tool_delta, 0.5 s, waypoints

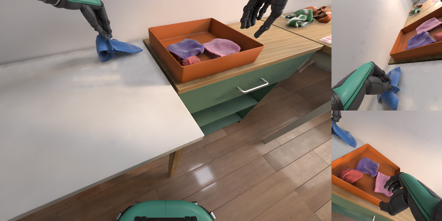R 250 134 395, -3 100 9, -32 -10 94, 37, tips 15 21 125, 21 73 125, 4 73 125, -12 74 122, -28 76 109. L -211 178 464, 10 98 19, -46 21 -86, 0, tips 16 -40 126, 21 -55 127, 1 -52 127, -13 -47 122, -28 -49 109. Base. Head 0 32. Camera 1084, 0 81 59, 100 0 0

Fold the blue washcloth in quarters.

R500501501500500502501t500500500i500500500m500500500r500500500l500500500 L500497488500500500500t504460479i498523489m504513493r500500500l500499500 B500500499 E502500
